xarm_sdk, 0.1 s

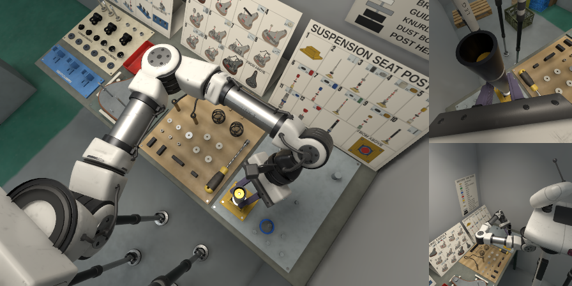R 468 -206 193, -64 30 -71, 41 91 1, 29. Base. Camera 423 -232 790, 19 26 -95, 60 -80 -9
arm.set_servo_cartesian([468.3, -206.2, 192.6, 179.5, -45.1, 155.9])
arm.set_gripper_position(224)
base.move(0.0, 0.0, 0.0)

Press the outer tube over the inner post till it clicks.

arm.set_servo_cartesian([468.4, -206.8, 198.2, 180.2, -44.7, 155.4])
arm.set_gripper_position(1)
base.move(0.0, 0.1, 0.0)
